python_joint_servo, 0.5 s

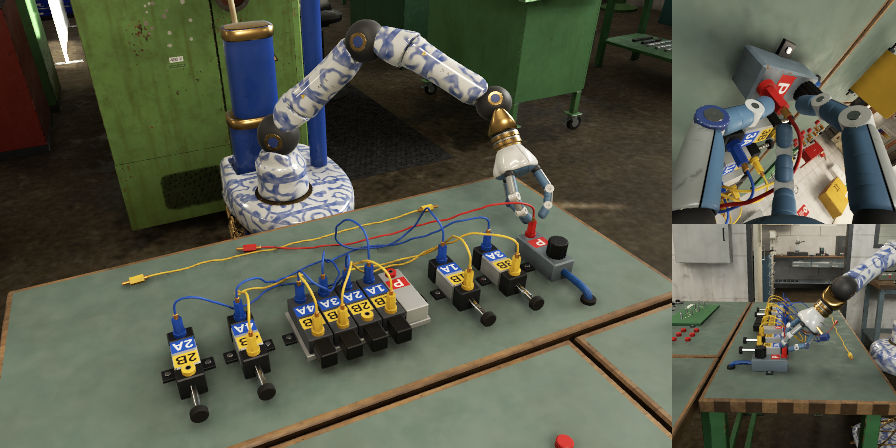R joints -57 38 -20 79 -29 37 63, 616 368 91, 68 -2 -74, 74 1 68, 24, tips 0 -19 147, 18 11 147, -18 10 146. Torso joints 431. Base. Camera 1383 -368 701, -79 31 -53, 39 92 -3
arm.servo_j([-0.994, 0.661, -0.354, 1.373, -0.501, 0.652, 1.096])
arm.gripper.move(0.024)
arm.move_thumb(0.000, -0.019, 0.147)
arm.move_index(0.018, 0.011, 0.147)
arm.move_middle(-0.018, 0.010, 0.146)
torso.move(0.431)
base.move(0.000, 0.000, 0.000)

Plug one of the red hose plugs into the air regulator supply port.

arm.servo_j([-1.014, 0.576, -0.335, 1.410, -0.493, 0.726, 1.047])
arm.gripper.move(0.023)
arm.move_index(0.017, 0.010, 0.147)
arm.move_middle(-0.016, 0.009, 0.146)
